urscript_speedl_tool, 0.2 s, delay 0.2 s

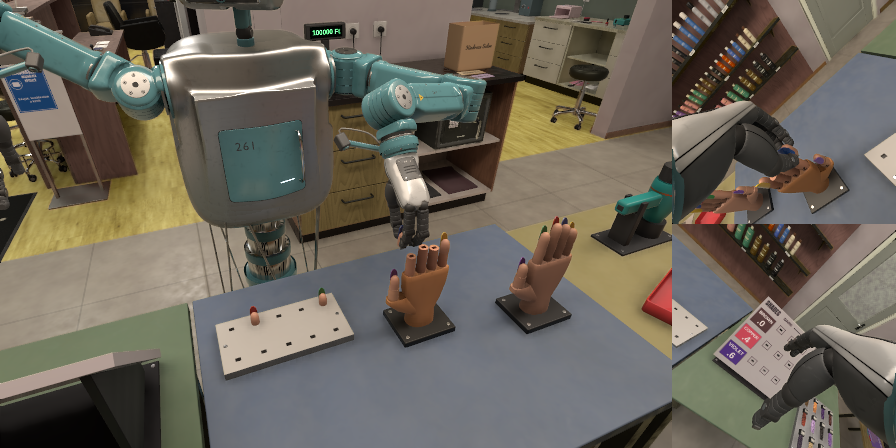R -489 274 527, 0 100 0, 36 0 -93, 96, tips 15 -12 123, 21 106 124, 4 106 125. L 109 402 560, 0 100 -1, -37 1 93, 11, tips 15 -32 124, 21 -60 125, 4 -58 125. Base. Camera 1431, -1 56 83, 100 1 0

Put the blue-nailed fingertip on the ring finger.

speedl(in_tool([0.000, 0.000, 0.000, 0.00, 0.00, 0.00]), a=5) # right
rq_move(0) # right
set_thumb([0.000, 0.000, 0.000]) # right
set_index([0.000, 0.000, 0.000]) # right
set_middle([0.000, 0.000, 0.000]) # right
speedl(in_tool([-0.103, -0.011, 0.012, 0.00, 0.01, -0.02]), a=5) # left
rq_move(255) # left
set_thumb([0.000, 0.000, 0.000]) # left
set_index([0.000, 0.000, 0.000]) # left
set_middle([0.000, 0.000, 0.000]) # left
set_base([0.000, 0.000, 0.00])
